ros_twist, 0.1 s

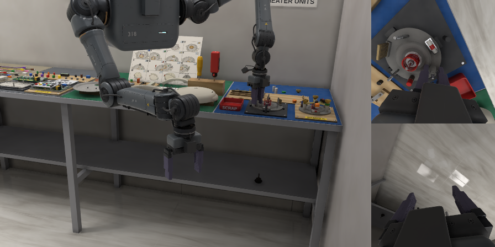R 587 -120 -2, 0 0 -100, 0 -100 0, 94. L 199 500 42, 0 0 -100, 0 -100 0, 23. Base. Camera 1499 -656 531, -81 48 -34, 50 86 2

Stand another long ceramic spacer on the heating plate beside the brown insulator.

right_twist: {linear: {x: 0.000, y: 0.000, z: 0.000}, angular: {x: 0.00, y: 0.00, z: 0.00}}
right_gripper: {position: 0.094}
left_twist: {linear: {x: 0.003, y: 0.001, z: 0.048}, angular: {x: 0.00, y: 0.00, z: 0.00}}
left_gripper: {position: 0.030}
cmd_vel: {linear: {x: 0.000, y: 0.000}, angular: {z: 0.00}}
